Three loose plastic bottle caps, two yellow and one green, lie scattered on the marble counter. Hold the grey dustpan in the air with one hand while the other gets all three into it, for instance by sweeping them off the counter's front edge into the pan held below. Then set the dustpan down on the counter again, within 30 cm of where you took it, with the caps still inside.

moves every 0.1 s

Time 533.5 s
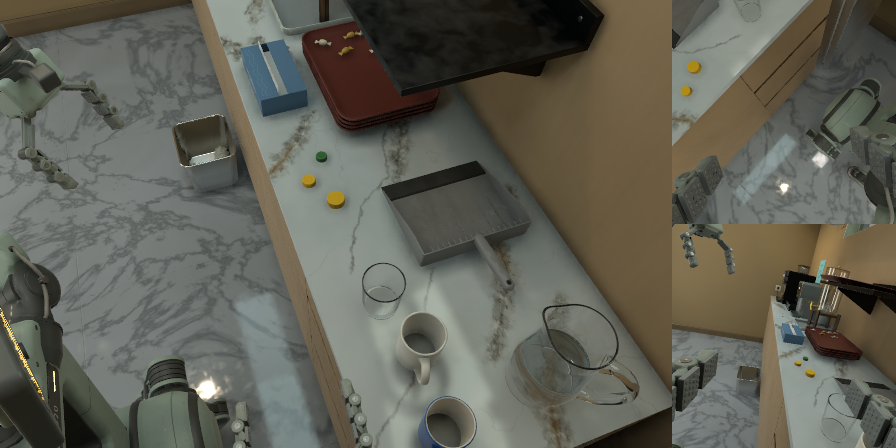C557 R487660295479510597598500522116e475731210 L409648381541590485470497405116e319647400

hold
R504502504499501498500 L500505504500499499500
R510505510497501496500 L499514510499499497500
R518509518495502493500 L499525518498498495500
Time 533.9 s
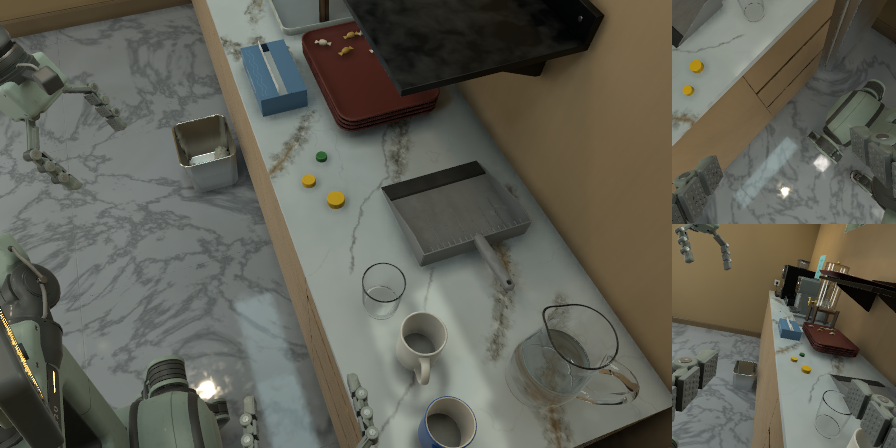C557 R490662298480514597598496521116e476730211 L409652384544589485471498404116e318651402

R527513526493504490500 L501536526498496493500
R531515529492505489500 L506540528499496492500
R530515529492505489500 L510538526499496493500e504556529
R531516529491505488500 L515536524498495493500e503546518
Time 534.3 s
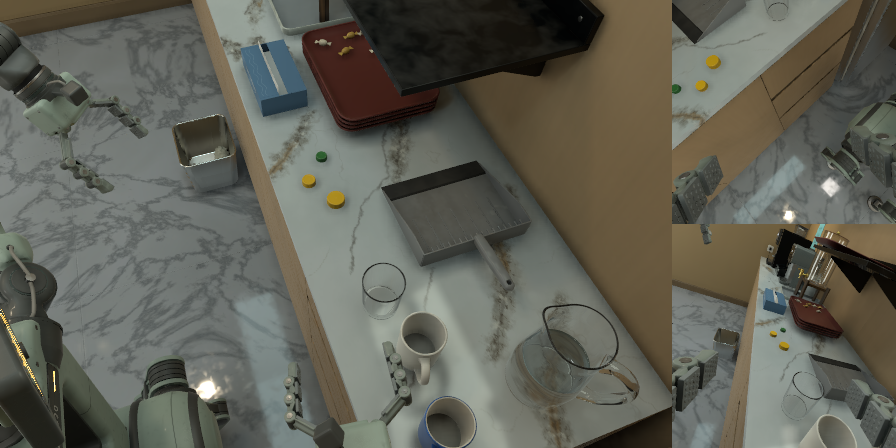C557 R503668311490528595597482516116e481724217 L412669396555582485477498403116e318675416

R532516530491506487500 L522536524498495494500e497533507
R534517531491506487479 L528536525499495495479
R535518532491506487500 L534534523499494496500
R534517532491506487460 L538530520498493497460
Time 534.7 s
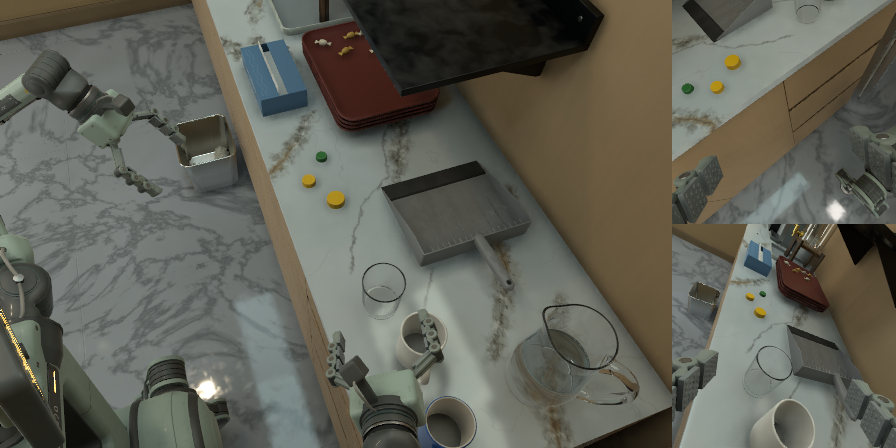C557 R518676325504542591593465512116e485718226 L426685406562577487485496401116e317686418

R534517532491506487460 L542527518498493497460
R534518532491506487460 L545524516499493498460
R534518532491506487460 L547520514499492500460
R534518531491506487460 L548518512499491501460
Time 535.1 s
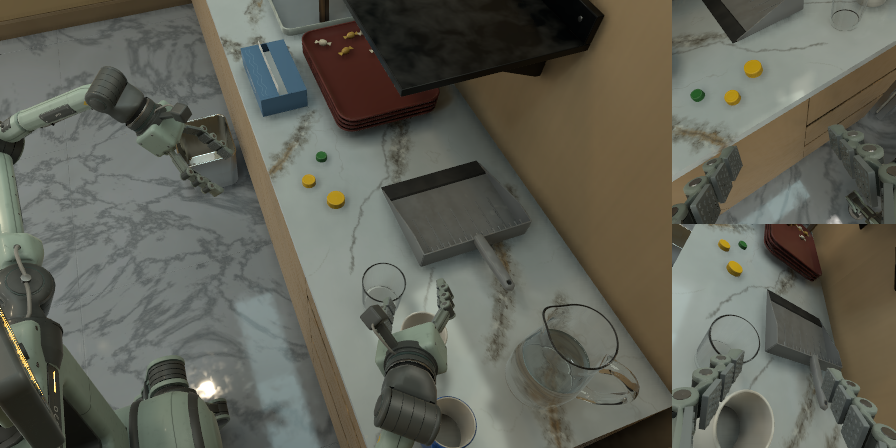C557 R533684340520552583585449512071e488712236 L446695412564576492495494400079e331690426

R532518530492506487469e503493526 L547516511500491501500e571543525
R531517530492505487500 L547514509500491502500e570536515
R531518530492505487500 L549512507500490503500e571524506
R532519531491506487500 L550513506500490505500e569517500
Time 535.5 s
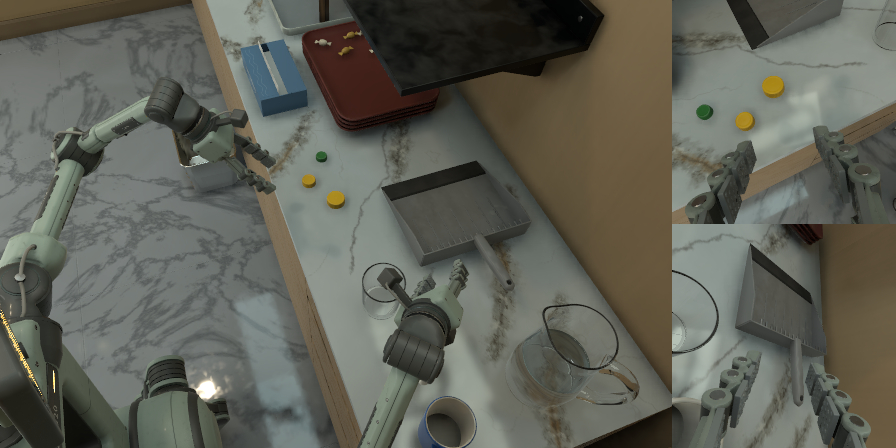C557 R547692353536557573575435514048e489708248 L468701416561579500509494401060e363706434

R533521532491506487500 L551514505501489506500
R532522531491505487500 L550515505502489506500
R529522529492505487500 L549516504502489506500
R525521527493505488500 L543518504501489506500
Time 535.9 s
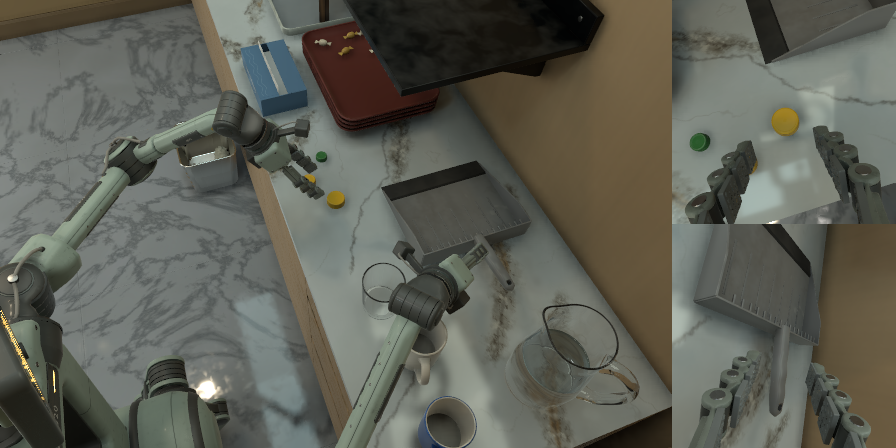C557 R560702367552558562562424518048e487704263 L490707417552585511524498403060e391708430

R519518520494504490500 L531519504501491505500
R511513513496503493500 L518517504501494503500
R504506506 L507510503
hold
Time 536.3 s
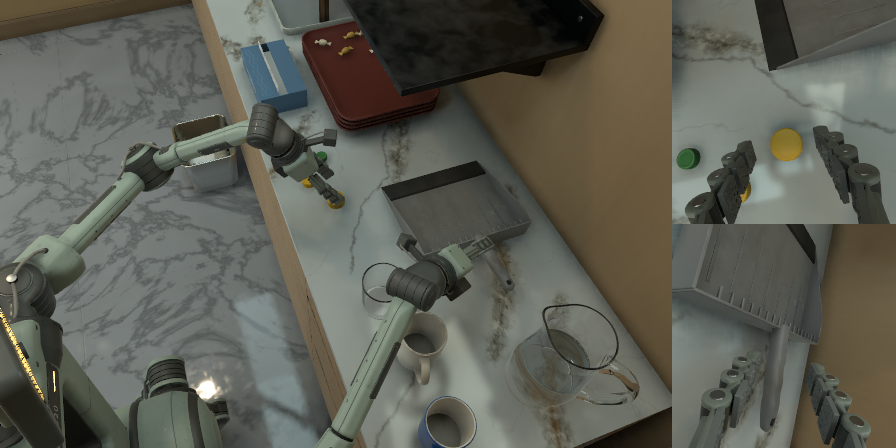C557 R564707372559557557557420520048e485703270 L497713418548587516531500405060e401709426

hold
R500500500
hold
hold
R502505504 L501503501
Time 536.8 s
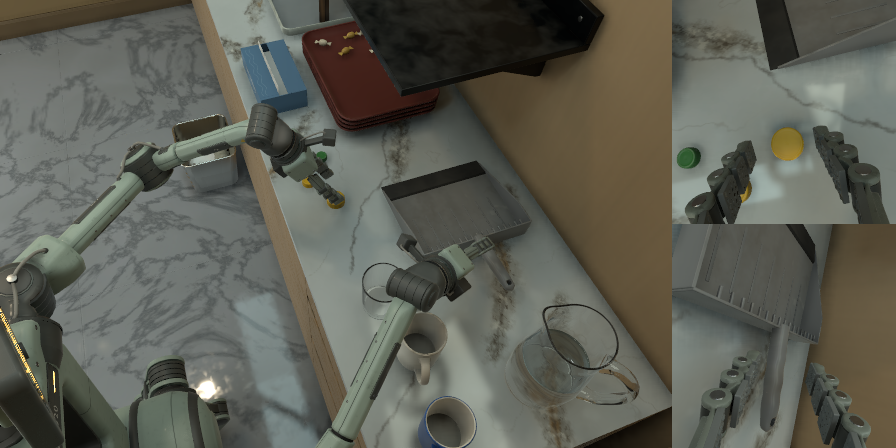C557 R564707372559557557557420520048e485703270 L497713418548586516531500405060e401709426

R506512509 L502508501
R511519516 L503516502
R517522523500500500491 L504521502500500501485
R516519524 L503520501
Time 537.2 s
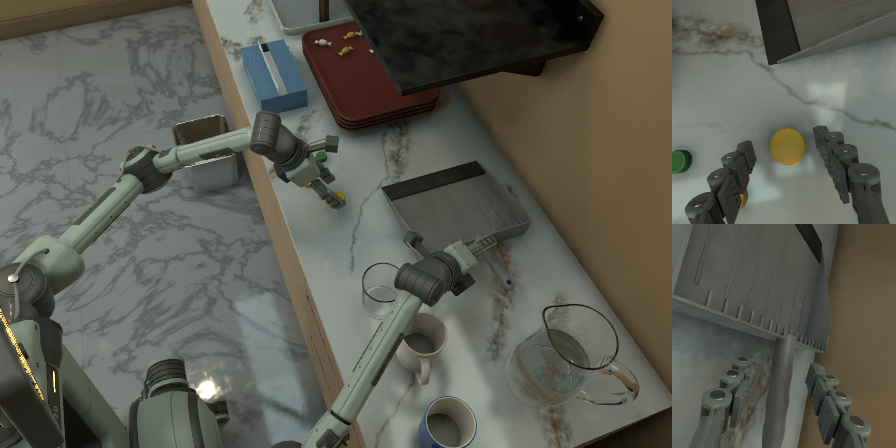C557 R569714379559557557557420520048e482702279 L498719419547587516531500405060e400711427

R512513519 L501515500
R508507510 L499509500
R503502504 L500503500
hold
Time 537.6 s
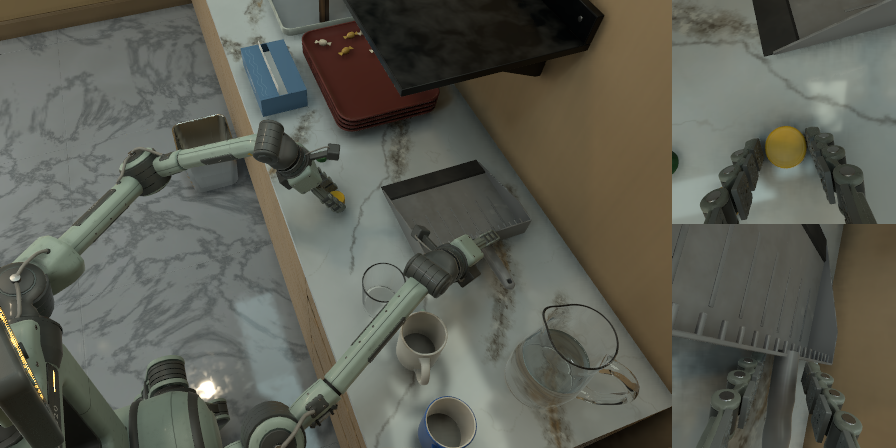C557 R573718384559557557557420520039e477698290 L499724419547587516531500405045e398713427

R500500500500501500461 L500500500500500500460
L500500500500500500460
R500500500 L500500500500500500460
hold
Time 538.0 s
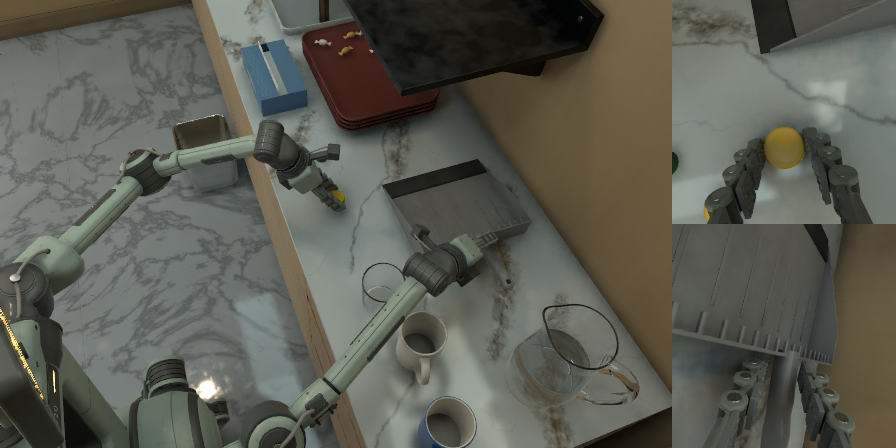C557 R573718384559557557557420520030e477698290 L499724419547587516531500405040e398713427

hold
R499496500 L501494500
R498490500501501500500 L501485500500500499500
R495482500501502500500 L504473500500501499500
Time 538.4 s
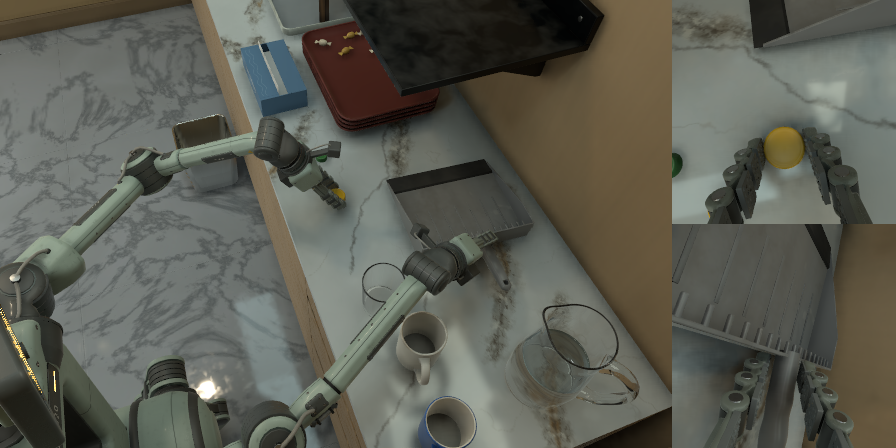C557 R573717384560557556557420520029e477697290 L499721419548587516531500405039e399712426

R489475501501502500500 L508462500500502499500
R481473500501503500500 L515459500501502498500
R471476500501504500500 L523460501501502498500
R464482501501504500500e509510482 L533467502501502498500
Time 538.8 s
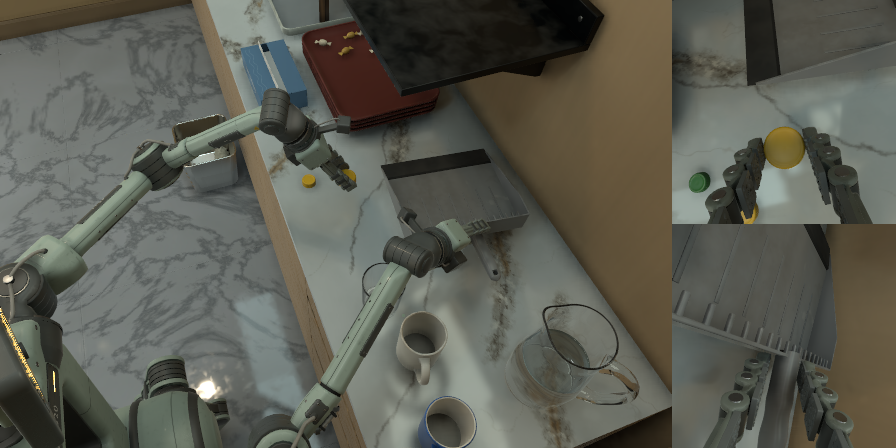C557 R564706384563557553557420517029e480696284 L506704419549586514528500404039e409703423

R461488501501504501500 L540475503501502498500
R464493500501503501500 L545486503501501497500
R469496500501503501500 L548496503501501497500
R476498501501502501500 L546508503502502497500
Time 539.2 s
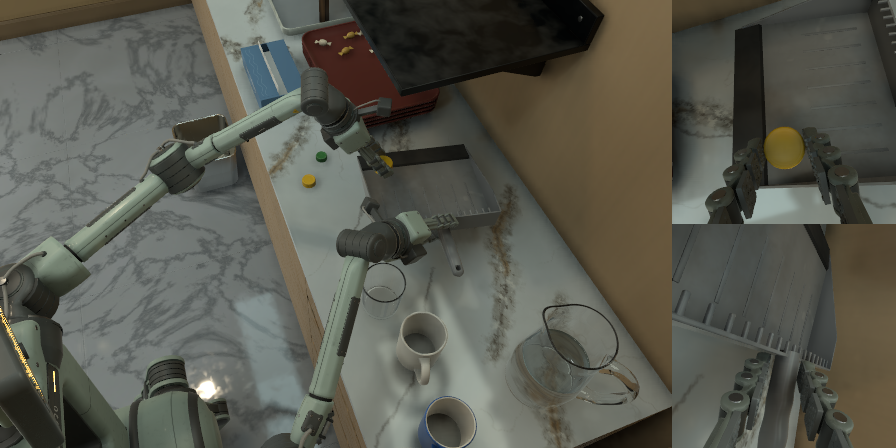C557 R548702384566556549558420513029e482700279 L525697420551585513526499403039e424693412

R483500501500501500500 L541518503502502497500
R490500500500501500500 L530521503501501497500
L517520502
L506514501
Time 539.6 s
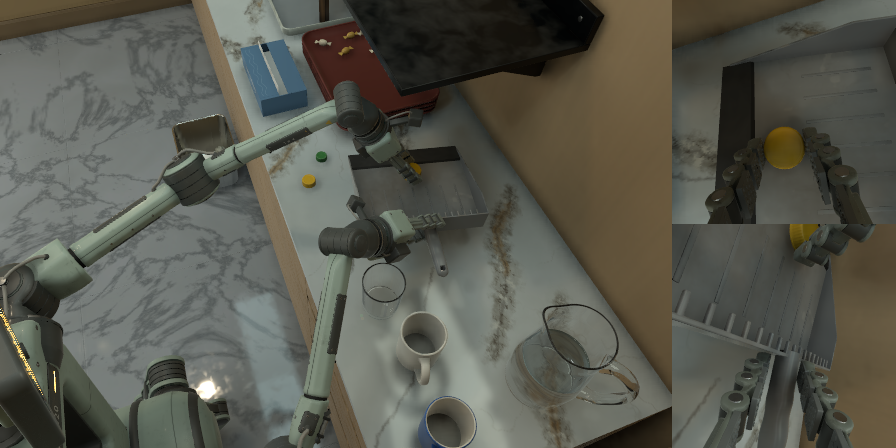C557 R544702384567557548559420513029e483700279 L539704421554583513524500403039e431693405

L502507500
R500499500502500500500
hold
L500500500500501500512
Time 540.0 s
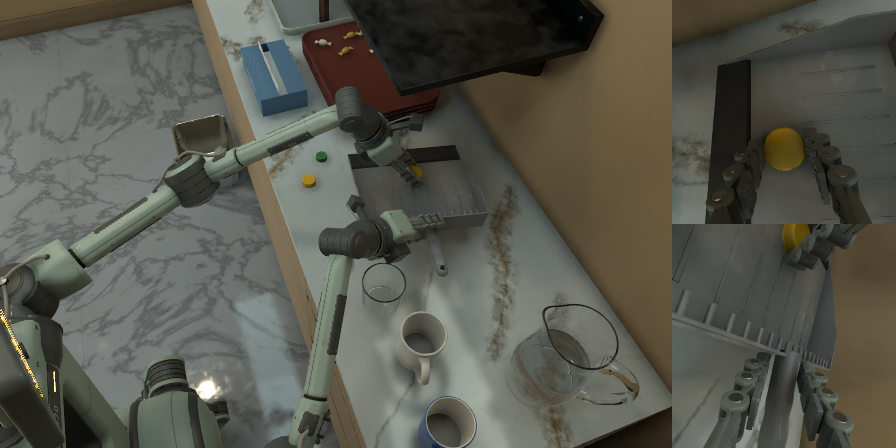C557 R544702384567557548559420512029e483700278 L539706422554583513524500403039e431694405

hold
hold
hold
hold
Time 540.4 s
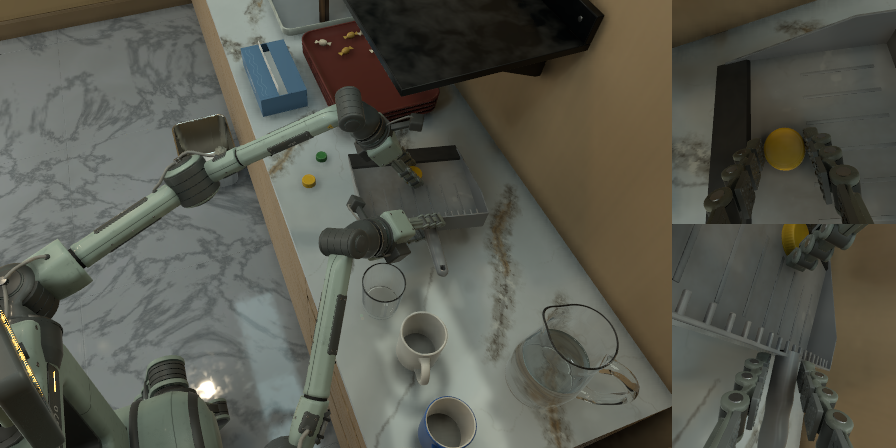C557 R544702384567557548559420512029e483700278 L539706422554583513523500403045e431694405

hold
R499499500
L496494500500499500500
L490486501500498501500
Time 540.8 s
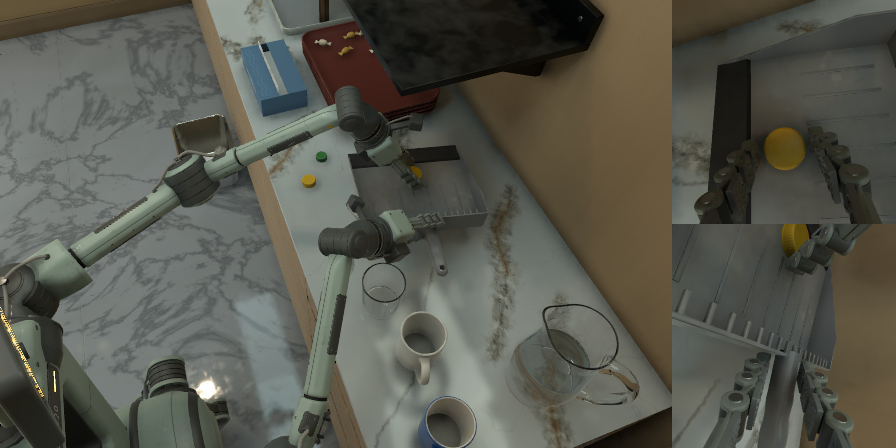C557 R543702384567557548559420512029e483700278 L539705422554583513523500403051e430694406

L478481504500497502500
R500499500 L464481507499496502500
L454486508498496503500
L449492508498496503500
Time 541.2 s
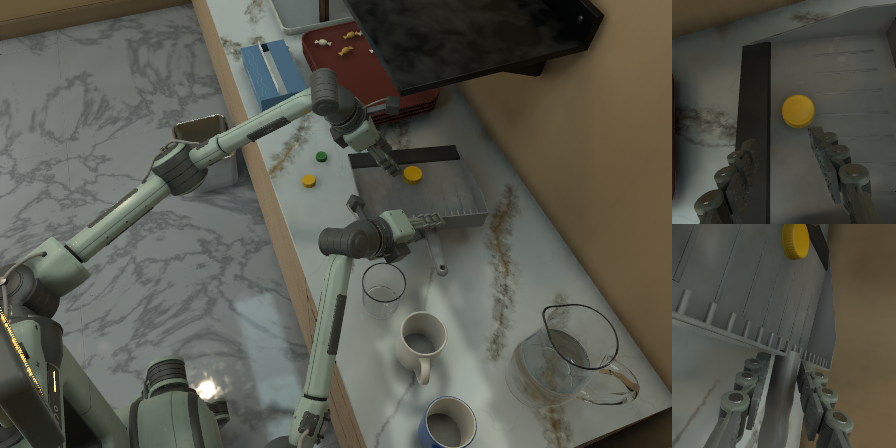C557 R543702384567557548559420512029e483700278 L524698424551585515529500404051e422694413

L448497509499495504500
L447501509499495504500e469512522
L448507509498495504500e466513521
L449513509498495504500e458508522
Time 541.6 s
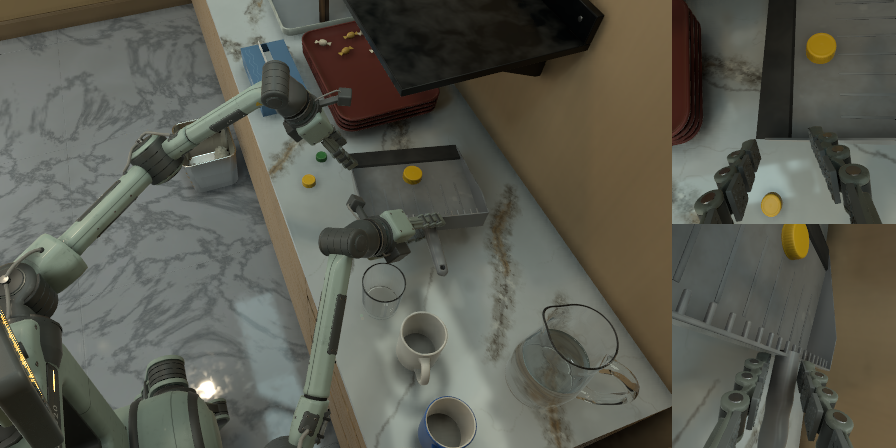C557 R543702384567557548559420512029e483700278 L501698428547587518536500407051e407699424

L453521508498496504500e456507520
L459529507498496504500e461511515
L472531505499496504500
L485526502499497503500
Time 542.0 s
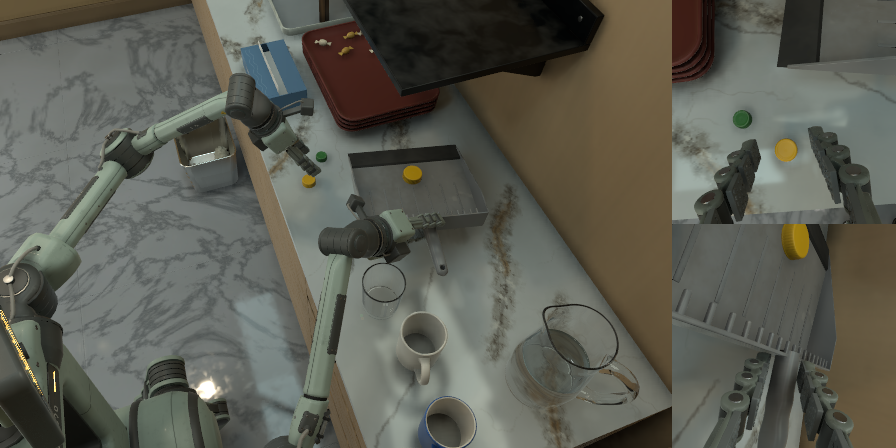C557 R543702384567557548559420512029e483700278 L484709431542589519542500409051e390703431

L494517500
L498507500
hold
hold
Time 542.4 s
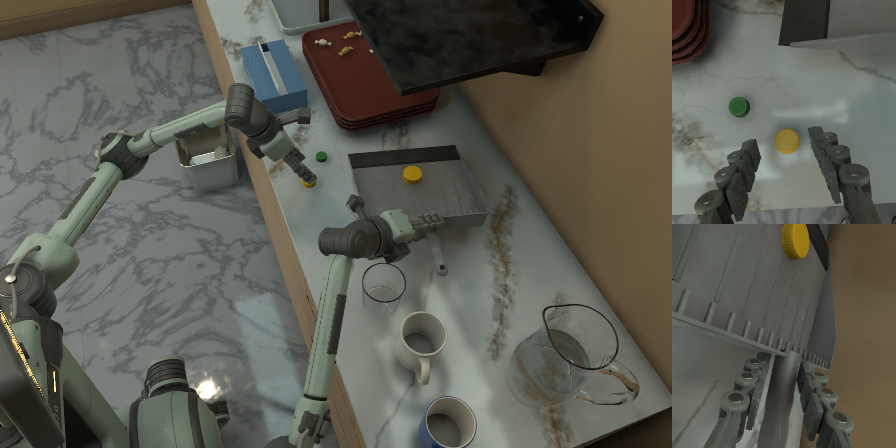C557 R543702384567557548559420512029e483700278 L482713431540590519543500410051e387705431

L503510501
L505521503500500501486
L504524503
L502521501
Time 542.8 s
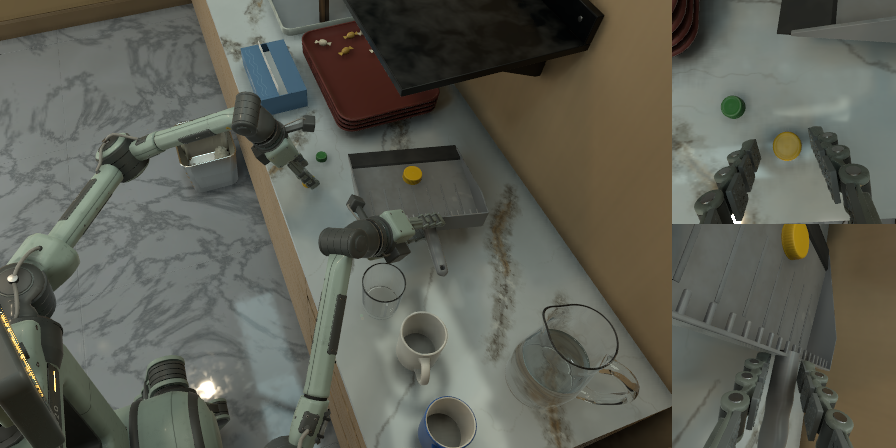C557 R544702384567557548559420512029e483700278 L484720432539590519543500410051e387708431

L501512500
hold
hold
L500500499500500500463
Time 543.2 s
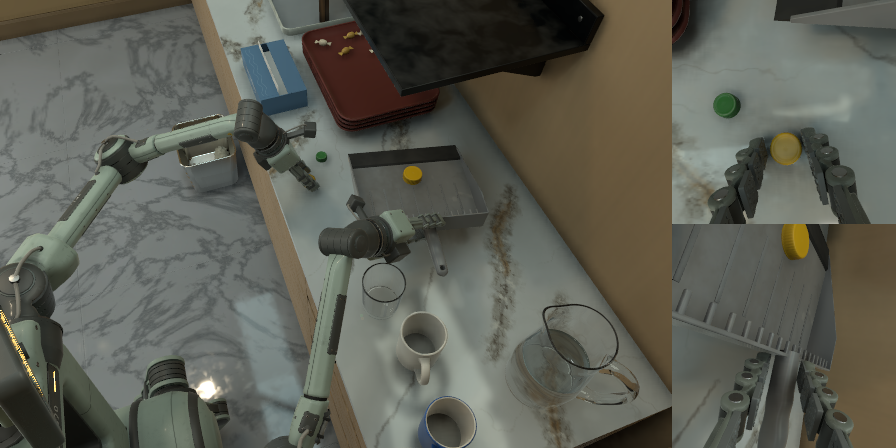C557 R543702384567557548559420512029e483700278 L484724432539590519543500410037e386709431

hold
hold
hold
L500498500
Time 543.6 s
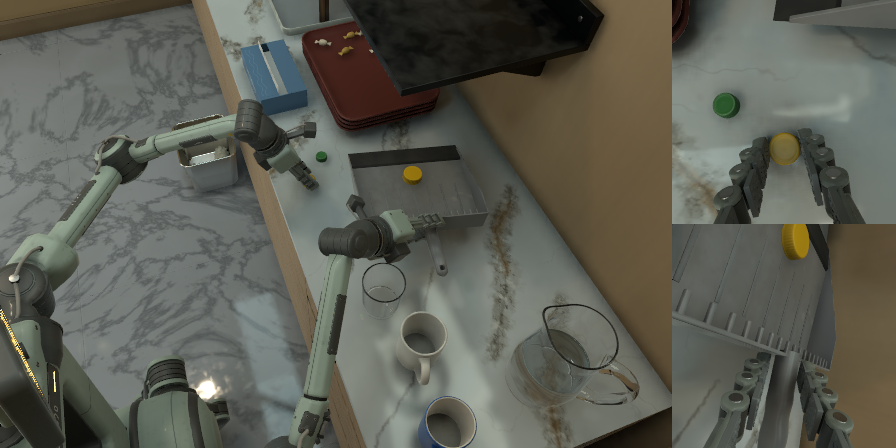C557 R543702384567557548559420512029e483700278 L484724432539590519543500410030e386709431

L501490500500501500500
L503478499500502499500
L508465498500503499500
L514457497500503500500
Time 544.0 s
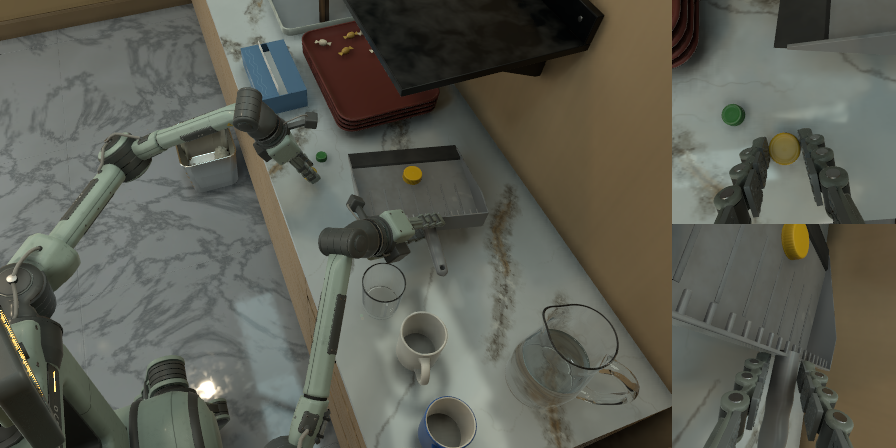C557 R543702384567557548559420512029e483700278 L486714431541590518541500409030e390706431

L524458494500504500500
L533464492501504499500
L541473490501504498500
L547482489501504498500
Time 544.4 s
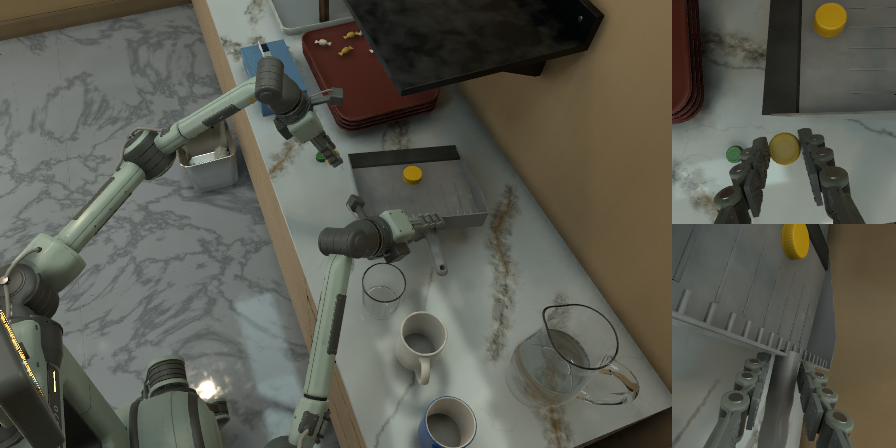C557 R543702384567557548559420512029e483700278 L500698428541590515535499406030e408696424

L550492489501504498500
L550501489501504498500
L548511490501504498500
L542520491501504498500
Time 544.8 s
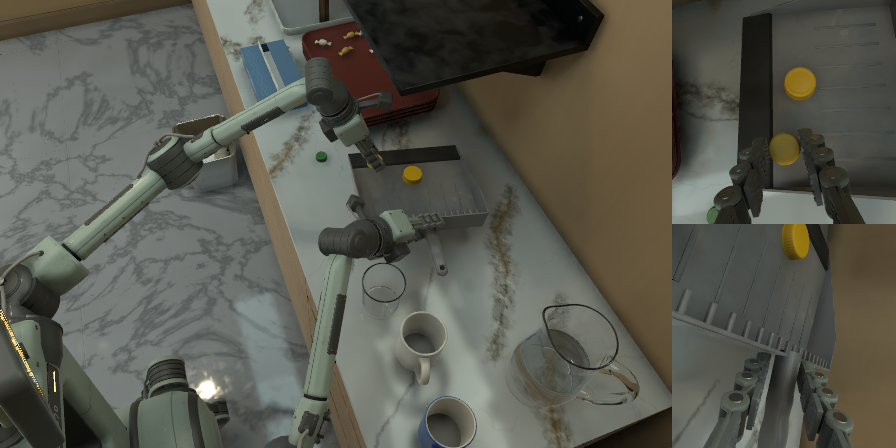C557 R543702384567557548559420512029e483700278 L522698423543589512528499404030e424690412

L529522494501503498500
L515519498501502499500
L506512500
hold
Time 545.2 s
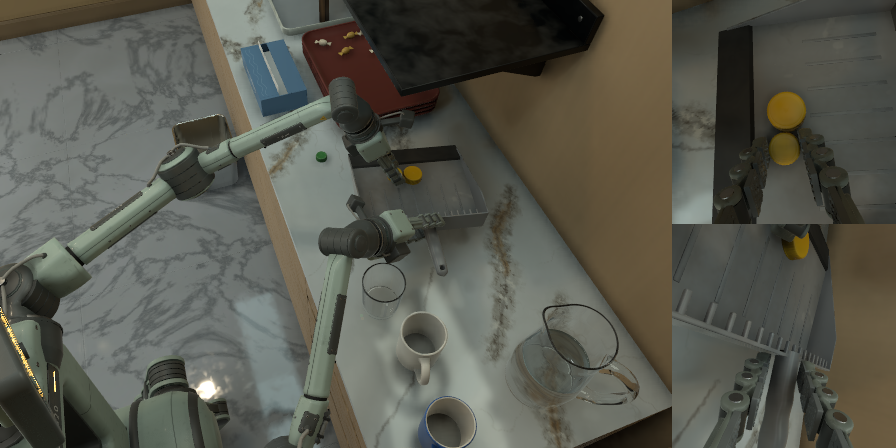C557 R543702384567557548559420512029e483700278 L530706422544589512525500403030e428691408

hold
hold
hold
L500500500500500500513
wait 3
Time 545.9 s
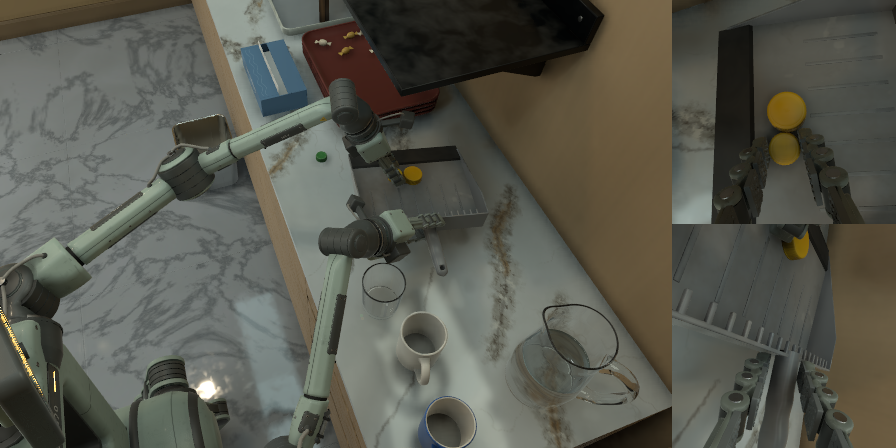C557 R543702384567557548559420512029e483700278 L530706422544589512525500403030e428692408

hold
hold
L498498500
L494491503500499500500
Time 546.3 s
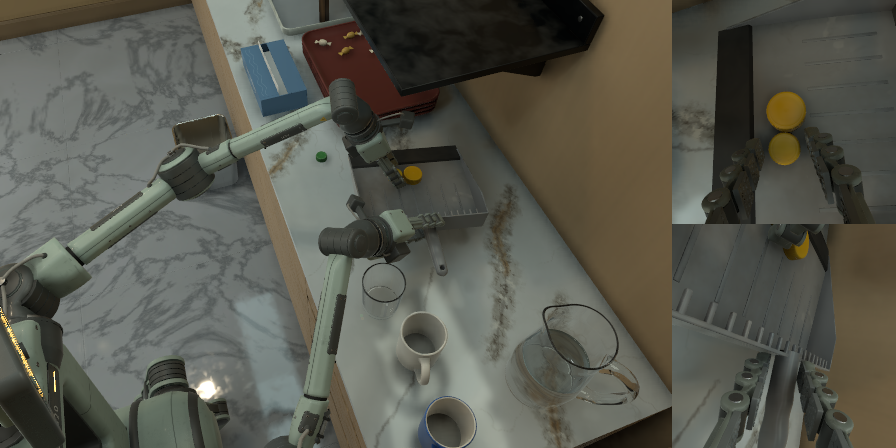C557 R543702384567557548559420512029e483700278 L530706422544589512525500403043e428692408

L488483508500497500504
L475481517500495500500
L463486525500493500500
L456493530500493500500
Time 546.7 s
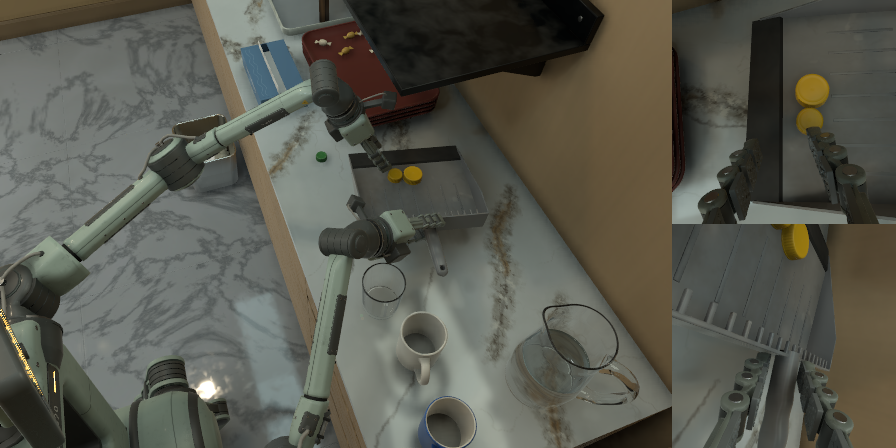C557 R544702384567557548559420512029e483700278 L520699429544589515532500405047e421690414

L455500531500493500500
L456507531499493500500
L456513530499493501500
L460521527500493501500
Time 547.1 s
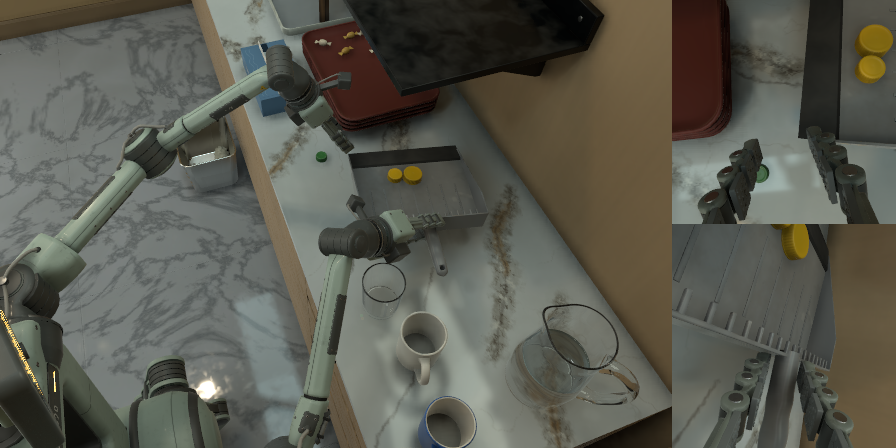C557 R543702384567557548559420512029e483700278 L500701442543588520542500409047e404696425

L465527524500494501500
L477527516499495501500
L489523507499496501500
L497513502
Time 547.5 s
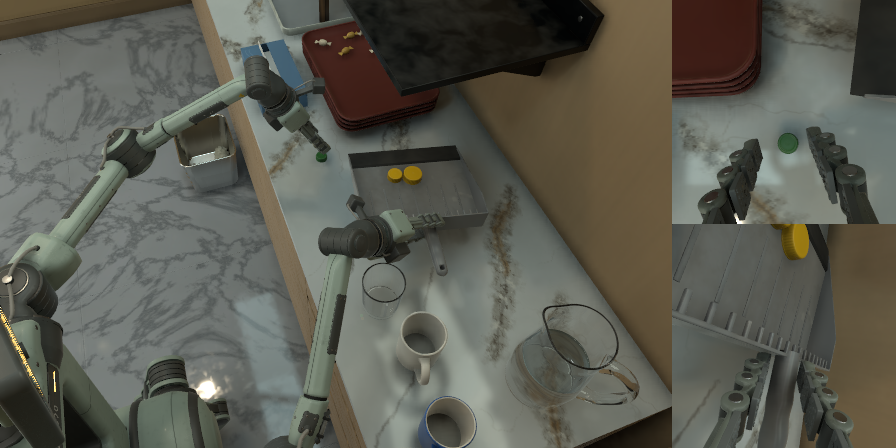C557 R543702384567557548559420512029e483700278 L489712449540589522549500413047e392702430

hold
hold
L500499499
hold
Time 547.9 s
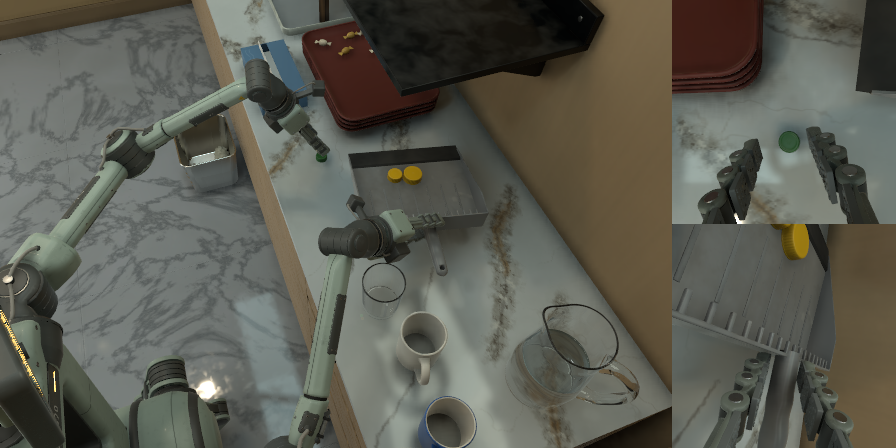C557 R543702384567557548559420512029e483700278 L489713449540589523550500413047e392703430

hold
L503510501
L505521502500500500485
L504525502
L502521500
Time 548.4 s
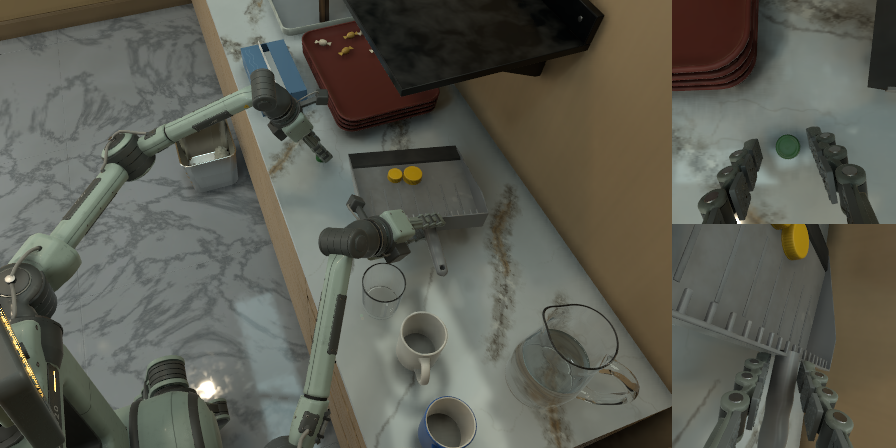C557 R544702384567557548559420512029e483700278 L491721450540589523550500413047e391705430

L500512499
hold
hold
L500500500500500500468
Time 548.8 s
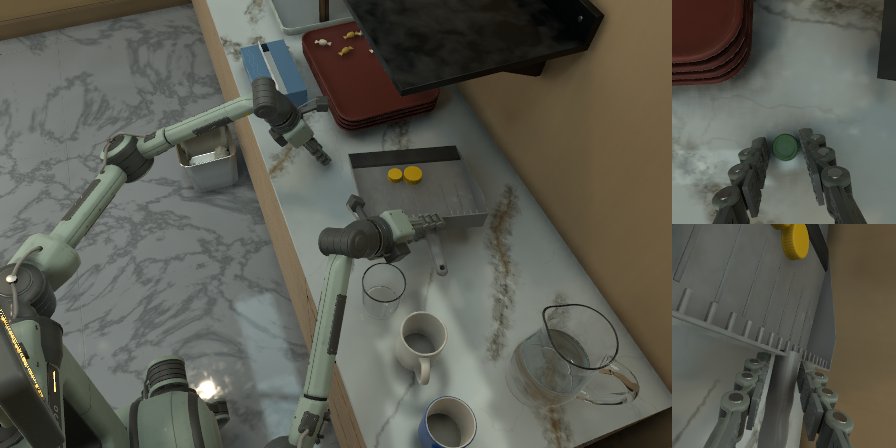C557 R543702384567557548559420512029e483700278 L491724450540589523550500413032e390707431

hold
hold
hold
L500498500
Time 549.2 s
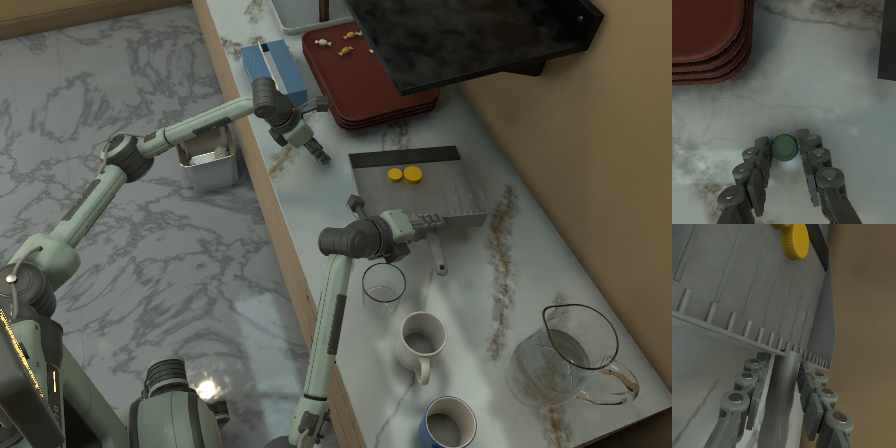C557 R543702384567557548559420512029e483700278 L491724450540589523550500413026e390707431

L501489499500502500500
L503477497500503500500
L509465491500504500500
L516459484500506500500
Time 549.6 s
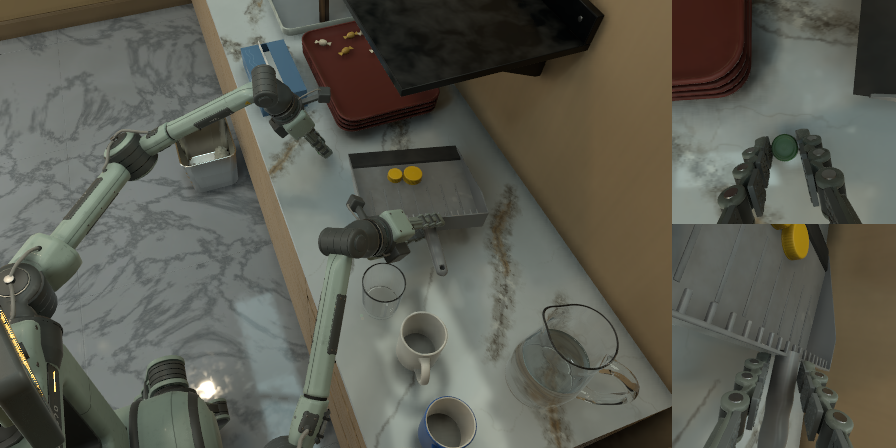C557 R543702384567557548559420512029e483700278 L493714448541589520546500411026e394703429

L523462476501506500500
L529469470501506499500
L534478466501506499500
L536487463500506500500
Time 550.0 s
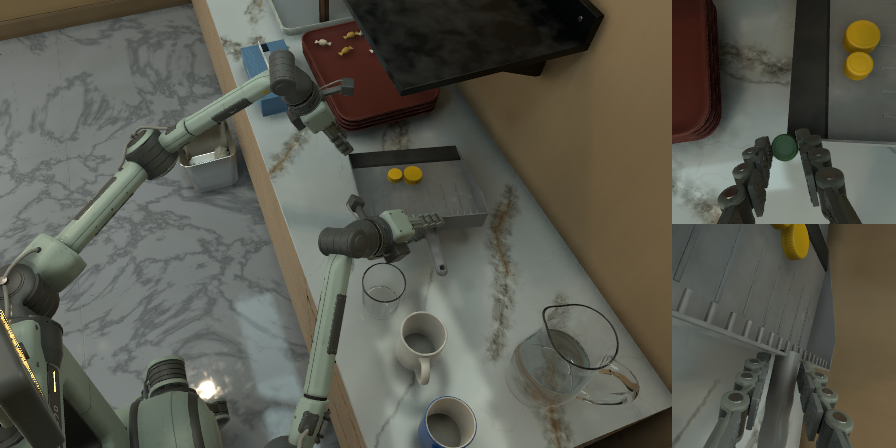C557 R543702384567557548559420512029e483700278 L505700436543589517537500407026e409695423

L536499463500506500500
L533509467500506499500
L523515478500505499500
L511517488500504499500
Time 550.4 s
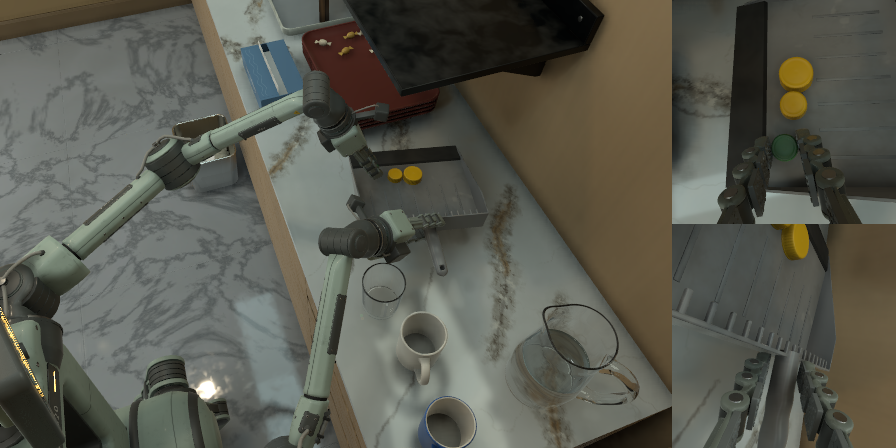C557 R543702384567557548559420512029e483700279 L519703422544589513529500404026e420694415

L504511495
hold
hold
hold
hold
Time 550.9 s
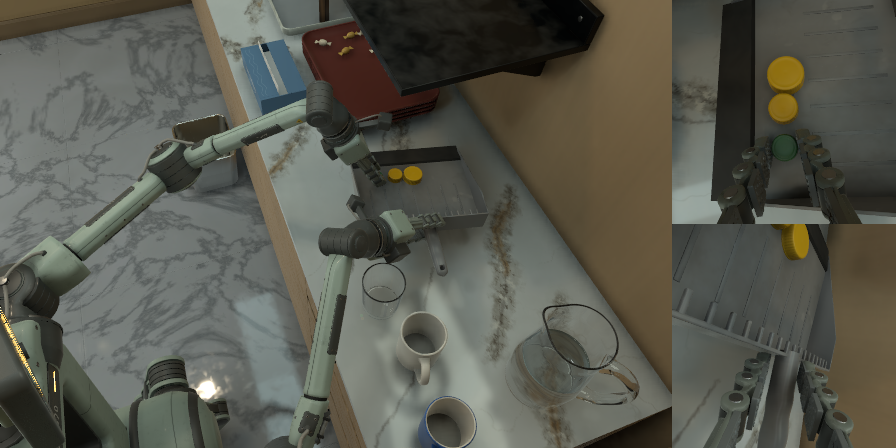C557 R544702384567557548559420512029e483700278 L520706420545589512527500404026e420696415

hold
L499500501
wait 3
L500499500500500500512
hold
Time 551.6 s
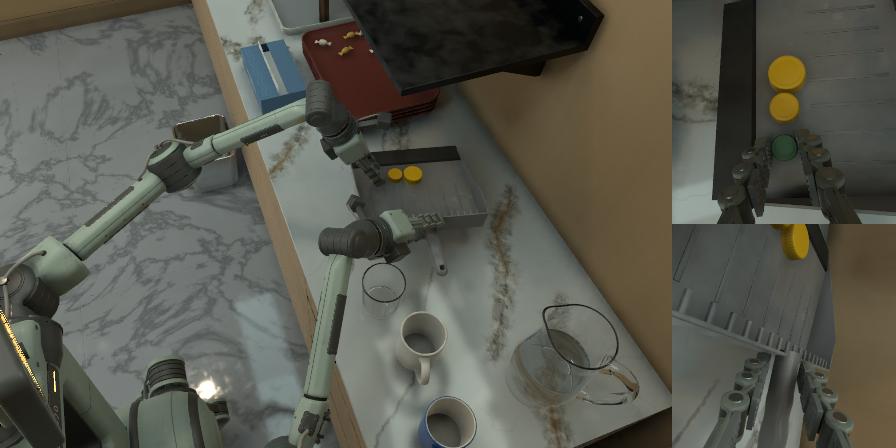C557 R543702384567557548559420512029e483700278 L520706421545589512527500404026e420696416

hold
hold
hold
hold
